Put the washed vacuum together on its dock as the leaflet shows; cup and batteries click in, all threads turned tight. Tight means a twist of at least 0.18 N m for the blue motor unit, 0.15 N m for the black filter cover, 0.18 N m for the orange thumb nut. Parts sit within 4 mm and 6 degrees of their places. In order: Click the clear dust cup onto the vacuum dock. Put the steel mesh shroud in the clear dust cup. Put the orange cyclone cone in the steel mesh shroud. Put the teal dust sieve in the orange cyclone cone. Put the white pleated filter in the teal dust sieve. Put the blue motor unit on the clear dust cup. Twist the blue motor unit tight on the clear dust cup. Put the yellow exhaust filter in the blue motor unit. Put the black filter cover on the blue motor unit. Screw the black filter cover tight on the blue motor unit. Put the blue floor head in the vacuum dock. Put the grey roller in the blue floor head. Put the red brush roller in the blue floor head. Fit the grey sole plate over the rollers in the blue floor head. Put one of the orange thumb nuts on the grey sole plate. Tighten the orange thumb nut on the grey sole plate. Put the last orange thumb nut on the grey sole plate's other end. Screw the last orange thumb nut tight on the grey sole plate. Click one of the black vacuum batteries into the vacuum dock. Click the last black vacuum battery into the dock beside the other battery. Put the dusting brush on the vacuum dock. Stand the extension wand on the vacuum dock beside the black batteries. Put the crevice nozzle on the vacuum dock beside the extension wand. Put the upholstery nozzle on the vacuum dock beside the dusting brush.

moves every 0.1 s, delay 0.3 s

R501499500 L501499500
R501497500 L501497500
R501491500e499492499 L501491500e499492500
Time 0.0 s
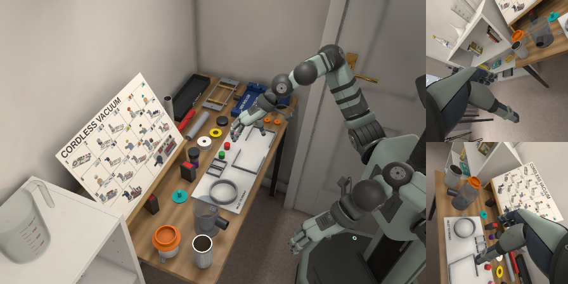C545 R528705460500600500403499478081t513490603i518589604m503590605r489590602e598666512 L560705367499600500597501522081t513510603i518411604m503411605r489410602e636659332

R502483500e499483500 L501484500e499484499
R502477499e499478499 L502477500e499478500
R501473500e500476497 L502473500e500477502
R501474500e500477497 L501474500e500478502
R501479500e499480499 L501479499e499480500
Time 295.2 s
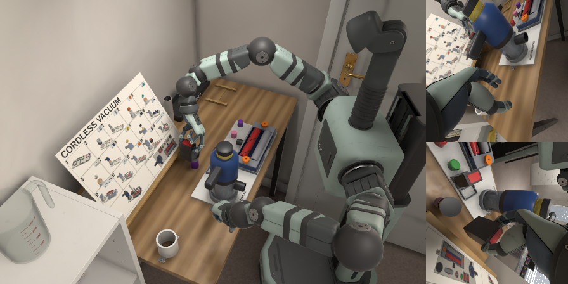C545 R478725471452583470582529450047t513510604i520570605m505568605r492535547e540655507 L509735399500600499551499414042t512488604i519434605m505434605r491466556e570659337

R525509507500497500500
R521520509500497500500
R520533508500497500500
R520542505500497500500
R519545503500497500500
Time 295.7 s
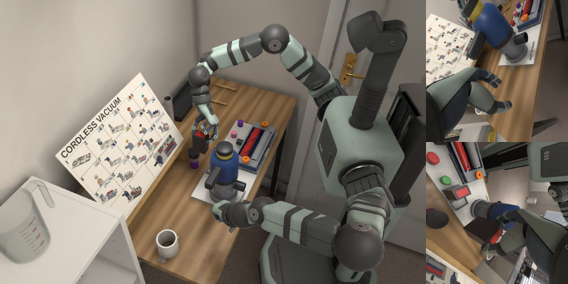C545 R490718473454583467585529456047t513510604i520570605m505568605r492536547e549644506 L509735399500600499551499414042t512488604i519434605m505434605r491466556e570658337

R517543502500497500500
R512534502
R508525502
R505513501
hold
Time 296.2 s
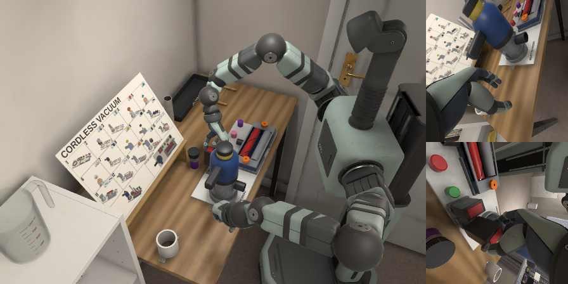C545 R499740475456583464587529460047t513510604i520570605m505568605r492536547e546647498 L509735399500600499551499414042t512488604i519434605m505434605r491466556e570658337

hold
hold
R501499501498502499500
R502500501496504498500
R502501501
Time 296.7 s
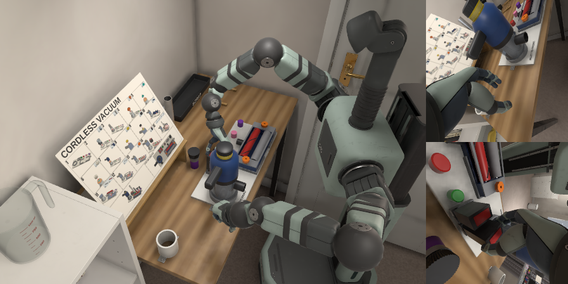C545 R501745475456583464587529461047t513510604i520570605m505568605r492536547e543650496 L509735399500600499551499414042t512488604i519434605m505434605r491466556e570658337

R501501500499501499500
R501502500
R502504500
R502506501
R501506501
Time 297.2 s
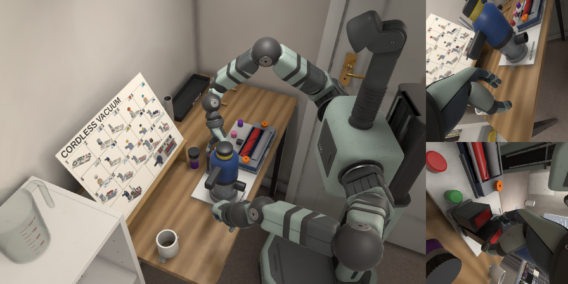C545 R501746475457582463586525456047t513510604i520570605m505568605r492536547e543651499 L509735399500600499551499414042t512488604i519434605m505434605r491466556e570659337

hold
hold
hold
R501505501t503531493i499483498m499485496r500500501
R502511501t504538489i499479497m499481495
R502514501t504539487i499479496m499480494r500501500
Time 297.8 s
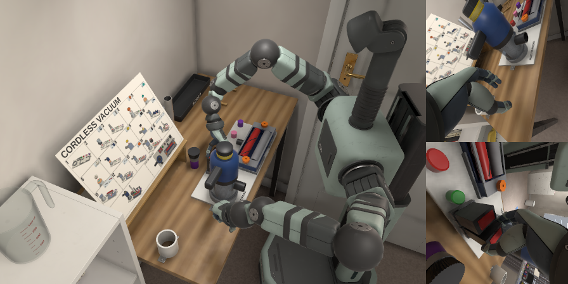C545 R501749475457582463586525456047t512510604i520570605m505568605r492536547e541653499 L509735399500600499551499414042t512488604i519434605m505434605r491466556e570658337

R501514502
R501512502i498480496
hold
hold
hold
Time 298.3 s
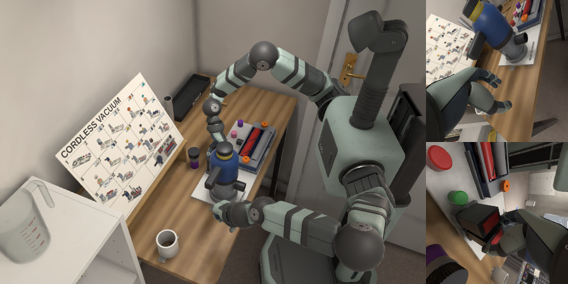C545 R501752475457582462586525456046t510508604i520567605m504566604r492536547e540655499 L509735399500600499551499414042t512488604i519434605m505434605r491466556e570658337

R501502501t506540489i500483497m501485496
R501495501t505536491i500484498m501486497
R501495500t505533493i500485498m501487497
Rt503531494i499485498
Rt502529494i499485498m500486496
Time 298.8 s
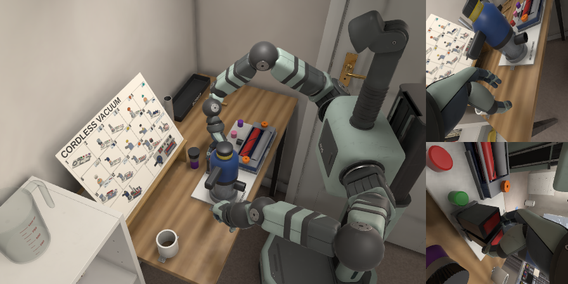C545 R501752476457582462586525456046t510508604i519567605m504565604r492537547e540655499 L509735399500600499551499414042t512488604i519434605m505434605r491466556e569659337

Rt502527495m500487496
Rt501521497i499489499m500490498
Rt500507500i500496500m500497500
Rt499500500i500501500m500501500
Rt500499500
Ri500501500
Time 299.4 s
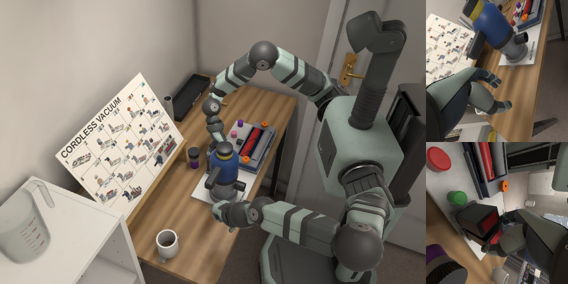C545 R501751475458583463586525456047t512508604i520569605m505567606r492537547e541654499 L509735399500600499551499414042t512488604i519434605m505434605r491466556e570658337

Rt500499500m500501500
Rt500498500i500503500m500503500
Rt500494499i500506500m500507500r500499502
Ri500507500m500507500r500498505
Rt501497500i500504500m500504500r500498505
R501499501i500502500m500502500r500498506
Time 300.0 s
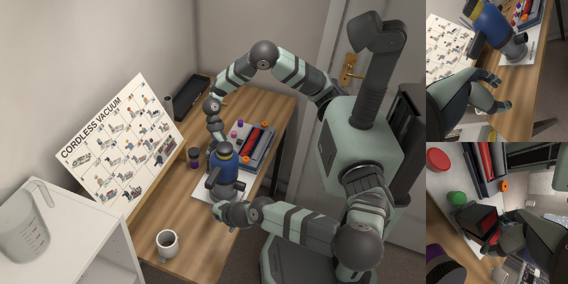C545 R501750476457582463586525456053t512505604i520572605m505570605r492537547e541654498 L509735399500600499551499414042t512488604i519434605m505434605r491466556e570658337

R501492501
R500484500i500499500r500500503
R500481500t500501500i500499500
R501482500r500500501
R501489500500500499500
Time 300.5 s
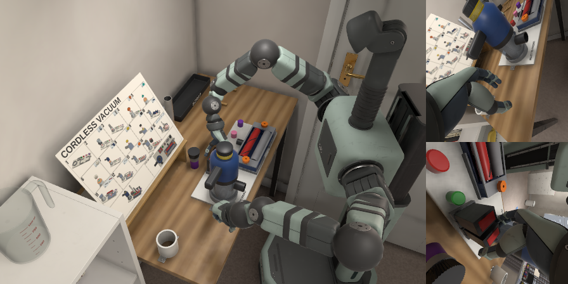C545 R501748476457582463586525456063t513501604i520577606m505576606r492534554e541653499 L509735399500600499551499414042t512488604i519434605m505434605r491466556e570659337

hold
hold
hold
R498495502500502500500t500502500i500499500m500499500
R496490504501504499500t500505501
